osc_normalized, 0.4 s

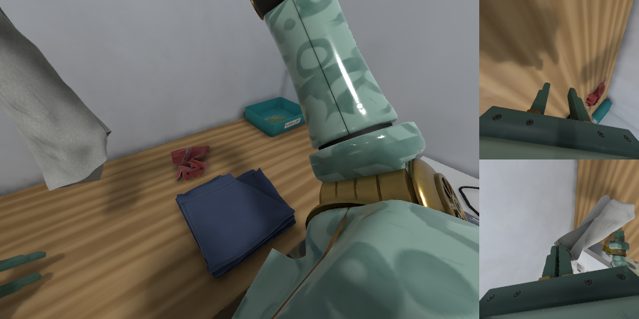R 531 -93 1335, 78 13 -61, -62 5 -78, 3. L 588 130 852, 26 -60 -76, 39 -65 65, 35. Base. Head -52 42. Camera 172 -67 1259, 46 -59 -67, -79 -61 0

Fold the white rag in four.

[0.001, 0.003, 0.001, 0.000, 0.000, 0.000, 0.89, 0.000, 0.000, 0.000, 0.000, 0.000, 0.000, 0.37, -0.040, 0.541, -0.067, 0.000, 0.000]
